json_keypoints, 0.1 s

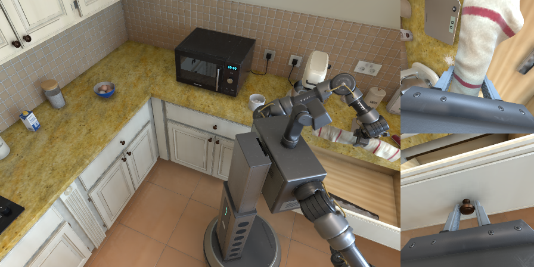R 395 -188 60, 55 75 -37, 81 -59 0, 32. L 577 112 371, 29 40 -87, -51 -70 -50, 58. Base. Camera -494 -628 1398, 17 67 -72, 98 -22 2
{"right": {"points": [329.3, -277.7, 103.8, 374.1, -172.2, 59.7, 416.4, -203.1, 59.7]}, "left": {"points": [542.0, 63.6, 475.4, 557.2, 84.5, 351.9, 597.3, 138.9, 390.6]}, "base": [0.0, 0.0, 0.000]}

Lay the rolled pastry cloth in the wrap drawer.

{"right": {"points": [328.7, -279.0, 103.4, 377.0, -176.4, 58.7, 411.4, -201.5, 58.5]}, "left": {"points": [517.8, 73.1, 446.8, 531.8, 93.0, 324.4, 567.8, 141.6, 355.3]}, "base": [-0.1, 0.0, 0.000]}
